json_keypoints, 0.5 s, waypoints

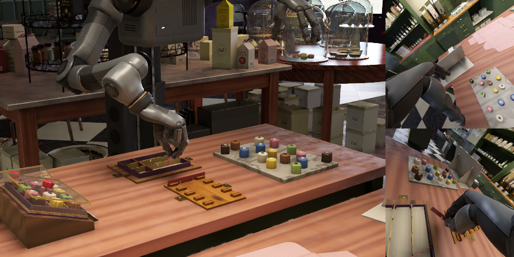R 520 -415 68, 5 8 -100, 79 61 9, 0, tips 17 40 122, 24 53 124, 6 52 124, -13 42 57. L 606 -33 328, 0 0 -100, -100 0 0, 96, tips 17 13 122, 29 -106 123, 6 -107 125, -18 -107 121. Camera 1509 -1359 506, -67 69 -27, 72 70 -1
{"right": {"points": [513.7, -425.1, 187.4, 512.1, -421.2, 67.0, 527.8, -409.0, 68.9], "thumb": [16.5, 40.2, 122.2], "index": [24.0, 53.0, 124.1], "middle": [5.6, 51.7, 124.1], "ring": [-13.5, 42.0, 57.1]}, "left": {"points": [605.6, -33.0, 448.4, 547.6, -33.0, 328.4, 663.6, -33.0, 328.4], "thumb": [16.8, 12.6, 122.0], "index": [29.1, -106.0, 123.5], "middle": [5.6, -106.9, 124.6], "ring": [-18.0, -107.0, 121.0]}}

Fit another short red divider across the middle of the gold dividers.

{"right": {"points": [456.9, -418.4, 188.2, 449.9, -413.9, 68.1, 456.5, -395.2, 70.1], "thumb": [20.7, 67.0, 109.1], "index": [23.0, 37.9, 116.9], "middle": [5.6, 37.2, 115.9], "ring": [-13.4, 42.5, 56.6]}, "left": {"points": [605.6, -33.1, 448.3, 547.7, -33.0, 328.3, 663.7, -33.1, 328.4]}}
